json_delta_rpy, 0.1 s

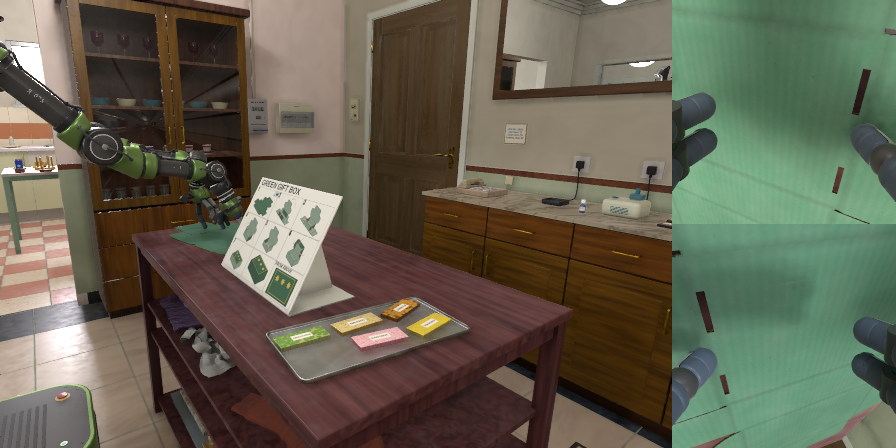R 751 -78 49, 24 46 -86, -40 85 34, 80, tips 0 -49 146, 12 48 147, -12 48 147. L 711 83 51, 21 -32 -92, -22 90 -37, 79, tips 0 49 146, 12 -47 147, -12 -47 147. Base. Camera 252 -1503 431, 54 81 -24, 84 -55 1

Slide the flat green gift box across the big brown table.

{"right": {"position": {"x": -0.2, "y": -0.1, "z": 0.6}}, "left": {"position": {"x": -0.7, "y": -0.3, "z": 0.0}}}
